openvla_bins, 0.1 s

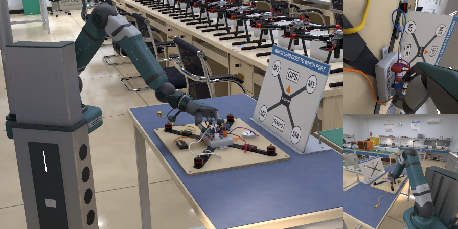R 151 61 1937, 33 77 -55, 94 -24 23, 3, tips 18 33 107, 19 57 109, 6 45 63. Base. Camera 705, -6 -95 -30

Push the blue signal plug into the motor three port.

128 129 128 128 128 128 0 128 128 128 128 128 128 128 128 128 128 128 128
